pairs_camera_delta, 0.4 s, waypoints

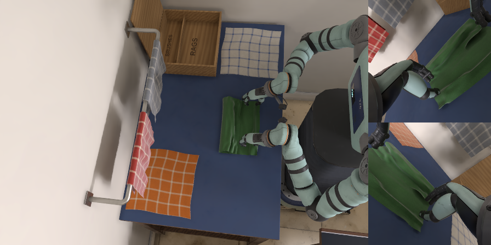R 286 -80 1434, 1 38 93, -99 -10 6, 27, tips 13 20 104, 18 59 106, 3 59 105. L 264 85 1367, 1 37 93, 99 11 -6, 27, tips 12 -20 104, 18 -59 105, 4 -59 105. Base. Camera 1364, -9 -38 -92

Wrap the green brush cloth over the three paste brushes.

R: position x=+14 y=+9 z=+20 rotation rx=-0.3 ry=+4.1 rz=-1.7 grip=+1 thumb thumb_x=+0 thumb_y=+0 thumb_z=+0 index index_x=+0 index_y=+0 index_z=+0 middle middle_x=+0 middle_y=+0 middle_z=+0 | L: position x=+13 y=+11 z=+19 rotation rx=-0.5 ry=+3.9 rz=-1.6 grip=+1 thumb thumb_x=+0 thumb_y=+0 thumb_z=+0 index index_x=+0 index_y=+0 index_z=+0 middle middle_x=+0 middle_y=+0 middle_z=+0 | base forward=+0 left=+0 turn_left=+0.0
